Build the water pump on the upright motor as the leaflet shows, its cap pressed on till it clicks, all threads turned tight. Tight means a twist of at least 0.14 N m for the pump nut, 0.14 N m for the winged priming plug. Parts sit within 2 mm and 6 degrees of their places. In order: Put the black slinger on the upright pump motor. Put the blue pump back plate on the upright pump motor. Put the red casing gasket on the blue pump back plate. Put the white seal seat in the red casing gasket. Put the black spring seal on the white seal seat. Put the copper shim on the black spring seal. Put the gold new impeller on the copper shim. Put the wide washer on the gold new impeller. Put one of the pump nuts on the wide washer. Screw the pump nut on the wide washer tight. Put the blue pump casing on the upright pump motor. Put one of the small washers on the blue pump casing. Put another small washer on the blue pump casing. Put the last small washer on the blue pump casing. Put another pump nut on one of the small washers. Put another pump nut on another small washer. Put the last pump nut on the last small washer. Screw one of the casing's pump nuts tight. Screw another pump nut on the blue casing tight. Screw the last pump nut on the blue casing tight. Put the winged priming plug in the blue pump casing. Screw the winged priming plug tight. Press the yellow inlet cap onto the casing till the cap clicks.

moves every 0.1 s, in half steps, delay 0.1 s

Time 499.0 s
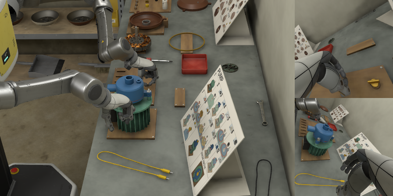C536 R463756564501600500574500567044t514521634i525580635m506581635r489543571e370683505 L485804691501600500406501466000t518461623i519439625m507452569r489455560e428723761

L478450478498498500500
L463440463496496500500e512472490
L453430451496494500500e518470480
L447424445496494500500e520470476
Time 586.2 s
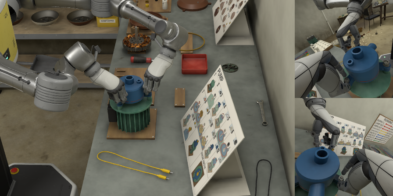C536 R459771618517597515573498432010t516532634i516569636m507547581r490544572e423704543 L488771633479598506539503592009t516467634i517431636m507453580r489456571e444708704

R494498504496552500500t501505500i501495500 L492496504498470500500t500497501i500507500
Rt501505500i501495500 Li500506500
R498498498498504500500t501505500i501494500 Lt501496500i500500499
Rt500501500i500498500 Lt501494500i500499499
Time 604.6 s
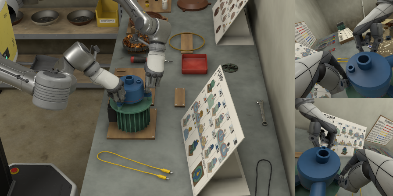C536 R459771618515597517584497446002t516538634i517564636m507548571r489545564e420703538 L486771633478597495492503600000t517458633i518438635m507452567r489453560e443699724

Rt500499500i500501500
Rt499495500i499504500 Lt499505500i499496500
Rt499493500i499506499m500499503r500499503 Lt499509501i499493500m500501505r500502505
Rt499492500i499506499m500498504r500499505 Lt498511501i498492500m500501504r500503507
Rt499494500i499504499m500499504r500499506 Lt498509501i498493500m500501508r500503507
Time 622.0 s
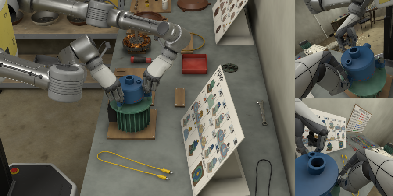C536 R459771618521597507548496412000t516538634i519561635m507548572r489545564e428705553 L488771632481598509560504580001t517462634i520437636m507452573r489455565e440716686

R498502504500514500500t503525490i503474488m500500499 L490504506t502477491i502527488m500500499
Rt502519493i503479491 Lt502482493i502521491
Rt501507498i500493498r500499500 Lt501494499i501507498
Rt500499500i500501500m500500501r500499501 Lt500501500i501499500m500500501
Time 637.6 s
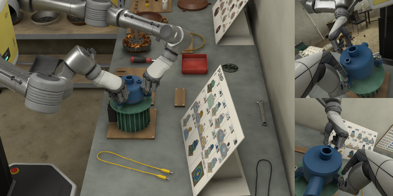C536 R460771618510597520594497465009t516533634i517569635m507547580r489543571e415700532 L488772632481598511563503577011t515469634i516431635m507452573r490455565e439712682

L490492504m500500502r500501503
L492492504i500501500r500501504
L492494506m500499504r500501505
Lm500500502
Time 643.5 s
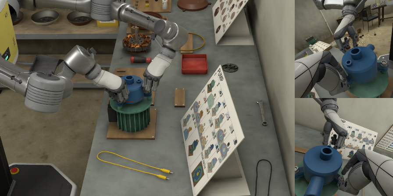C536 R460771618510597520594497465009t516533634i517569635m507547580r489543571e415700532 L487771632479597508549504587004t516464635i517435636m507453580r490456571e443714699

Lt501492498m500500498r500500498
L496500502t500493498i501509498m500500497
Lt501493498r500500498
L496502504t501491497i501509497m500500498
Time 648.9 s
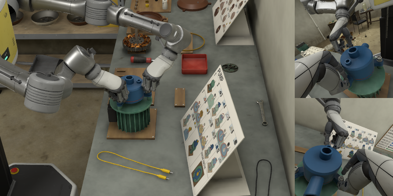C536 R460771618510597520594497465009t516533634i517569635m507547580r489543571e415700532 L488771632481598510562504578001t517462634i518437636m507452573r490456565e440711683

Lt500501500i499500500r500500501
hold
Lt500501500i500499500
Lt500501500i500498500
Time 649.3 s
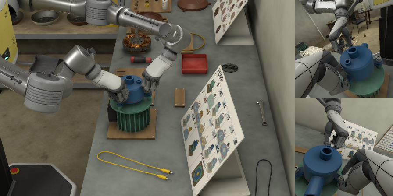C536 R460771618511597520594497465009t516533634i517569635m507547580r489543571e415700532 L488771632481598511563503578003t516464634i517437636m507452574r490456566e440711684

Lt499504500i499495500
L492502504t499505500i499494500
Lt499505500i499494500
hold
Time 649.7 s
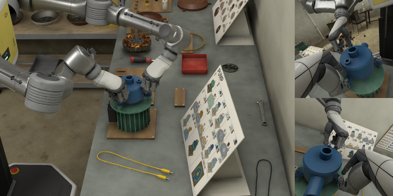C536 R460771618510597520594497465009t516533634i517569635m507547580r489543571e415700532 L488772632481598511563503578010t515468634i517432635m507452574r490456566e440711684

Lt500500499i500499500
L492492504t500499500i500501500
Lt500498500m500500502r500501503
L490494504r500501504
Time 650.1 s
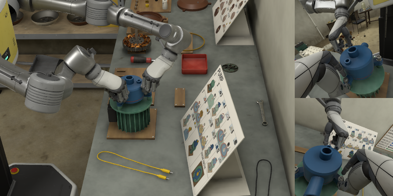C536 R460771618511597520594497465009t516533634i517569635m507547580r489543571e415700532 L488771632481598511563503578010t516468634i517431635m507452574r490456566e440711683

Lm499500502r500501504
L492496506m499500502
Lm499500502r500500502
Lm500500502
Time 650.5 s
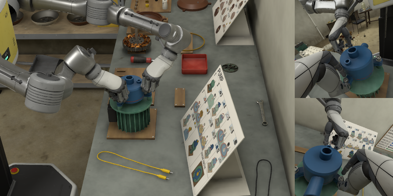C536 R460771618510597520594497465009t516533634i517569635m507547580r489543571e415700532 L488771632481598511563503578009t516467634i517431635m507453577r490457571e440711685

Lm500500502
Lm500500502
Lm500500502
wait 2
L494498504500488500500
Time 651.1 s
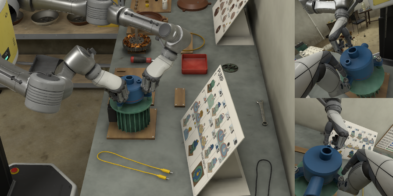C536 R460771618510597520594497465009t516533634i517569635m507547580r489543571e415700532 L488771632481598511563503578009t516467634i517431635m507453580r490457571e440711685

L496500504498470500500t500501500
L496500508498470500500t500498500i500504500e515510574
L494500510498484500500t500496500i500505500
Li500505500
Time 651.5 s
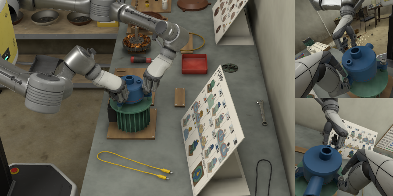C536 R460771618510597520594497465009t516533634i517569635m507547580r489543571e415700532 L488771633480598508550503587007t516467634i517433636m507453580r490457571e443713698

Lt500497501i500501500
Lt500494498i501509497
Lt500493498m500500498r500500498
Lt501492498i502509498
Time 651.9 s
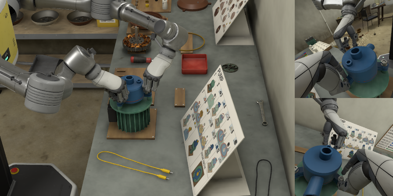C536 R460771618510597520594497465009t516533634i517569635m507547580r489543571e415700532 L487771632480598508549503587002t516464634i517437635m507453580r490457571e443713699

L496500502t500493498i501508498m500500497r500499497
Lt500492498i501509498
L496502504t500491497i501510497m500500498r500499498
Lt501489497i502511497
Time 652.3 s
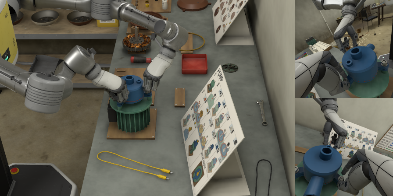C536 R460771618511597520594497465009t516533634i517569635m507547580r489543571e415700532 L487771632480598507549504587001t516463634i517438636m507453576r490456568e443713699

Lt501488497i502512496m500500498
L496504504500506500500t501487496i502513495r500500499
L496504502500514500500t501486496i502514495
L496502502500520500500t501486495i503516494m500500499r500500499
L498500500500524498500t501485495i503517494
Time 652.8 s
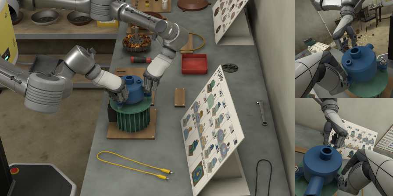C536 R460771618511597520594497465009t516533634i517569635m507547580r489543571e415700532 L488771632480598509556504583001t516462634i517438636m507453575r490456567e442712692

L496502502500518500500t501483495i503519493m500500499r500500499e468488388
L492504502502510500500t501484494m500500499
Lt501493498i502510497
Lt500500499i500499500m500500501r500500501
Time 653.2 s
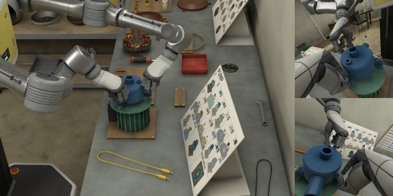C536 R460771618511597520594497465009t516533634i517569635m507547580r489543571e415700532 L488771632481598510563504578001t516462634i517438636m507452574r490456566e438710678

Lm500500501
Lt500501500i500499500
L490502504i500499500
L490502504500500500500t500502500i500498500
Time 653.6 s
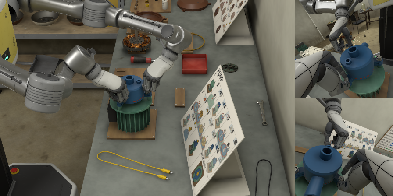C536 R460771618510597520594497465009t516533634i517569635m507547580r489543571e415700532 L488771632481598511563504577003t516464634i517437636m507452575r490456567e438710677

Lt499504500i499495500
Lt499505500i499494500
Li499494500
Li500496500
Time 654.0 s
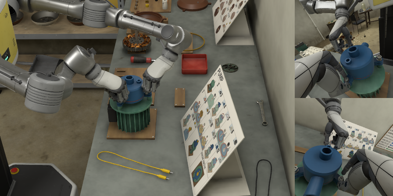C536 R460771618510597520594497465009t516533634i517569635m507547580r489543571e415700532 L488772632481598511563504578010t516468634i516432636m507452575r490456567e438710677

L490494506t500499500i500499500m500500501r500500501
L490492506i500501500m500500502r500501503
L490492506m500500502r500501503
Lm500500502r500501503
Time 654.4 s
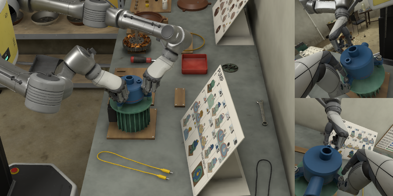C536 R460771618510597520594497465009t516533634i517569635m507547580r489543571e415700532 L488771632481598511563504577010t516468634i517430636m507452576r490456569e438710678

Lm500500502
Lm500500502
Rt500499500 Lt500501501m500500503
L494494504500492498500t500500501e515512552
R498498502500496500500 L492496506500478500500e526520606
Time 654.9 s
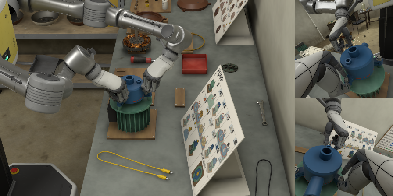C536 R460771618510597520594497465010t516532634i517569635m507547580r489543571e415700532 L488771632481598511563504578010t515468634i517431636m507453579r490457571e439711682

R498498504500492500500 L490498512498468500500
R498498504500492500500 L490498510498466500500
R498500502500494500500 L494498504498466500500
R498500498500494498500 L496498502498466500500
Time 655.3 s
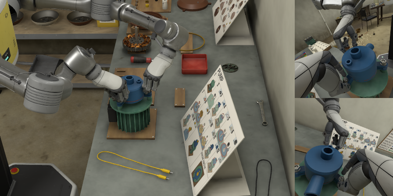C536 R460771618509597520595497470010t515532634i517569635m507547580r489543571e414700531 L487771633479598507542503591010t516468635i517431636m507453580r490457571e443714704

R498498498500488498500 L498498504498448500500
R498498502500482500500 L496500508498422500500e496502620
R498500504500480500500t500501500 L496498512498408500500e488486628
R496498504500480500500 L494498512498406498500e486470608
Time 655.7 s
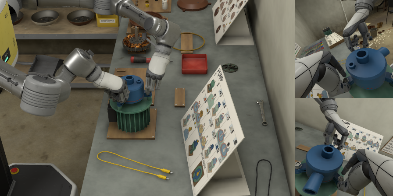C536 R460771618508597521598497479010t515532634i517569635m507547580r489543571e412699528 L487771633478598499502502600009t516468635i517431636m507453580r490457571e442713726

R496498500500484500500t501502500i500498500 L492498504496424498500t501496500i500503500e487472574
Rt501504500i500496500 L492496500494458498500t501494500i500501500e495484534
Rt501504500i500496500 L496498500496486500500t501494500
Rt500504500i500495500 Lt501494500
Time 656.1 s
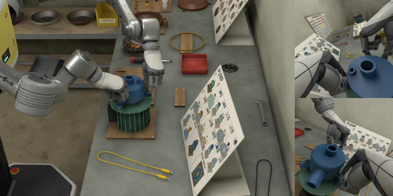C536 R459771618506597522599497488006t516535634i517566635m507547580r489543571e410699527 L487771633482598488459503591005t516464635i517432636m507453580r490457571e441708736

Rt501504500i501495500 Lt500496499i500504499
Rt500499500i500497500 Lt501492497i501509498m500500498r500500499
Rt500507498i501493498m500500499 Lt501491497i501510498m500500497r500499498
Ri501493497m500500498r500500499 Lt501492497i502510497
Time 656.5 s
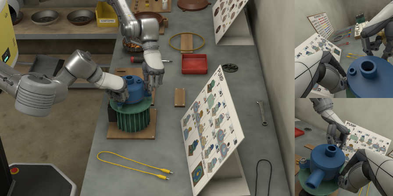C536 R460771618506597522599497488003t516536634i517564636m507547580r489543571e410699527 L487771633482598488459504591000t517459634i517434636m507452579r490457570e440709737

R498500502t501509498i501492498m500500497r500500498 Lt501492497i502511497m500500498r500499498
Rt501509498i501492498 Lt501491497i502511496m500500498r500500498
R498502502t501510497i502491497m500499498r500501498 L498502502t501490497i502512496
Rt501511497i502489496 Lt501489497i502514496m500500498r500500498
R498504502t501512496i502488496m500500498r500500498 L498504502t501488496i502514495
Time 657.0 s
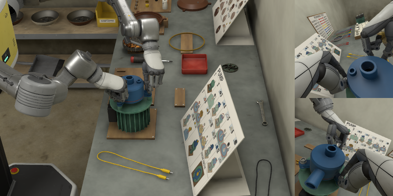C536 R460771618506597522599497488001t516538634i517563636m507547577r489544568e410699527 L487771633482598488459504591000t517459634i517435635m507452576r490456567e441709736

Rt501513496i502487496 Lt501487496i502516495m500500498
R498504502500502500500t501514496i502486495 L498504502500504500500t501485495i502517494
R498504502500510500500t501515495i502485494m500500499r500501499 L498504502500510500500t502484494r500500499
R498504502500516500500t501516495i502484494m500500499 L498504500500516500500t501484494i503519493
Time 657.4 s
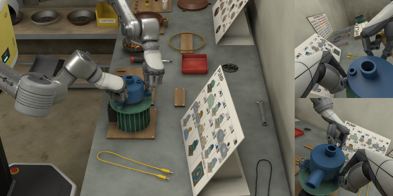C536 R460771618507597522599496485001t516538634i517562635m507547575r489544567e410699527 L487771633481598489462504593000t517458634i517435635m507452574r490456566e441709736

R498504502498520500500t502518494i503483493 L498504500500520500500t502483493i504520492m500500499
R498502502498522500500t502519493i503482493m500500499r500500499 L498504500500522500500t502482493i504521492
R498502502500522500500t502520493i503481493m500500498 L500504502500520500500t502481492i504522491r499499499
R498504502500520500500t502521493i503480492 L502502500500520500500t502480492m500500499
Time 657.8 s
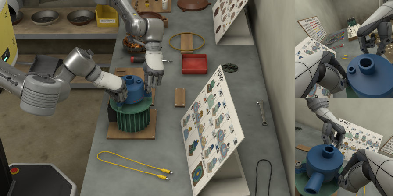C536 R459771618510597520596496471001t516538634i517562635m507548574r489545565e413701530 L486771633480598492476503597000t517457633i519437635m507452573r489455565e441712732

R498504502500520500500t502522492i504478491r500500499e518502522 L502502500500520500500t502480492i502521491
R498504504500520500500t502523491i504477490 L502502500500520500500t502479491i502521491m500500499r500500499
R498504506498520500500t502524491i504476490m500500499 L504504500500520498500t503477490i504522490
R500502506498518500500t502524490i502475488r500500499 L504504502500516498500t503476490m499500499
